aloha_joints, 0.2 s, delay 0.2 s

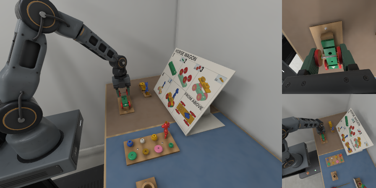R joints -30 26 109 0 45 124, 432 219 64, 0 0 -100, 100 -6 0, 49. Torso joints 437. Base. Camera 377 -439 441, 20 83 -52, 96 -28 -7
[-0.532, 0.454, 1.909, 0.000, 0.779, 2.160, 0.52, 0.437, 0.000, 0.000, 0.000]

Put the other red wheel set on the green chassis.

[-0.532, 0.519, 1.918, 0.000, 0.706, 2.160, 0.42, 0.437, 0.000, 0.000, 0.000]
